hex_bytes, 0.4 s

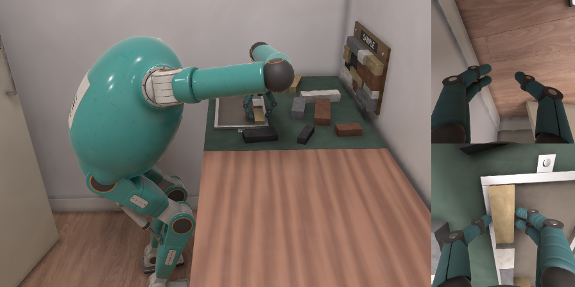R 140 653 1392, 0 100 0, -100 0 3, 41, tips 0 -29 145, 12 29 147, -12 28 147. L -503 1236 1741, -4 100 6, -27 5 -96, 40, tips 0 29 146, 12 -28 147, -12 -28 147. Base. Camera 1484, -2 49 87, 100 3 0

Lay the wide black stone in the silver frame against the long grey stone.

80080169F7FF80181CA248007C1800800832801800831801800800800800800800AE3800800800800800800800800800800800800
